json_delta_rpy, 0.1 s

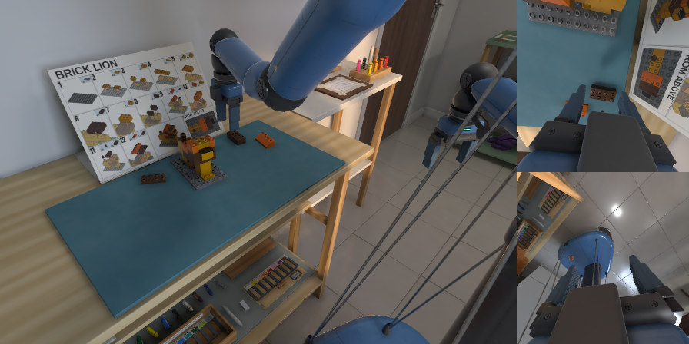R 246 -251 60, 0 0 -100, -21 -98 0, 94. L 633 225 86, -1 0 -100, 98 20 -1, 62. Camera -216 516 539, 74 -34 -58, -41 -91 2

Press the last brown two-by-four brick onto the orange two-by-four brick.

{"left": {"position": {"x": 2.8, "y": -8.0, "z": -8.1}}}
